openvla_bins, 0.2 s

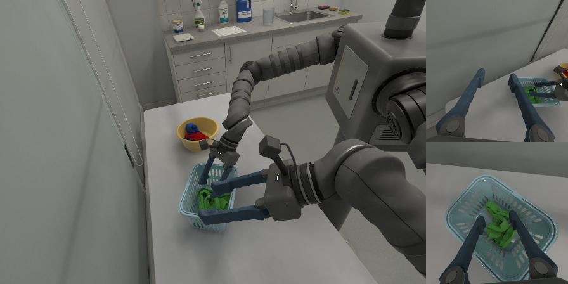R -14 160 798, -37 88 29, -58 -46 67, 60. L 3 116 440, -81 29 50, 31 -52 80, 60. Camera 1505, -8 -77 -64

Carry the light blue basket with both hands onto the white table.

130 98 114 126 139 133 123 124 135 151 137 142 107 124
